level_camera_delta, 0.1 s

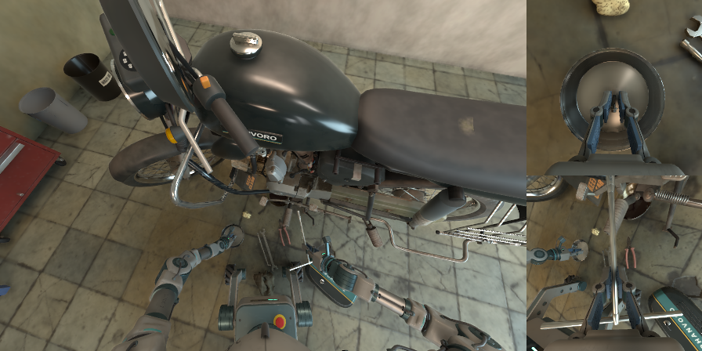R 197 877 -17, -41 80 44, 91 36 19, 8. L -199 1198 40, 22 92 31, 83 -2 -56, 14. Base. Camera 1231, 0 93 36, 100 0 0

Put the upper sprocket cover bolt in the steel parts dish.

R491493504488513496492 L499501500500500500509 B500500500
